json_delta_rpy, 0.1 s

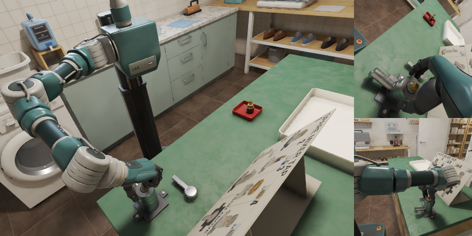R 585 -235 91, 6 1 -100, -23 97 -1, 58, tips 16 7 125, 24 80 126, 6 80 126, -10 43 56, -22 41 51. Camera 955 -288 602, -70 36 -62, 54 84 -12

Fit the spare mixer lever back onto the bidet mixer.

{"arm": {"position": {"x": 0.6, "y": -0.9, "z": 9.9}, "rotation": {"roll": -0.2, "pitch": 0.4, "yaw": 0.0}, "grip": 0.73, "thumb": {"thumb_x": -0.2, "thumb_y": 1.1, "thumb_z": 0.1}, "ring": {"ring_x": 0.1, "ring_y": 0.3, "ring_z": -1.2}, "little": {"little_x": 0.0, "little_y": -1.0, "little_z": -0.1}}}
